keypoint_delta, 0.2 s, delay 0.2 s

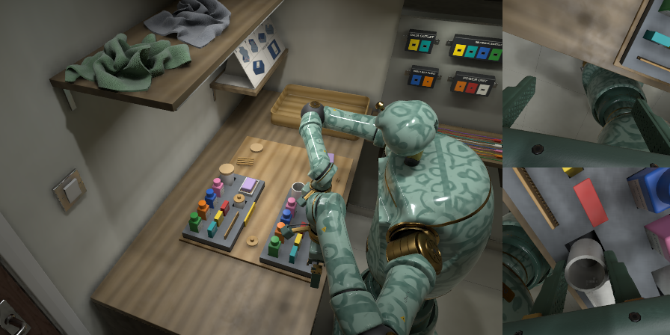R 194 968 822, 0 100 0, -80 0 59, 41. L 147 827 543, 0 100 0, 24 0 97, 110. Base. Camera 1058, -2 67 74, 100 3 0

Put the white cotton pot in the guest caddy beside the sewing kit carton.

R499506500498499505505499500 L500500500 B500500500
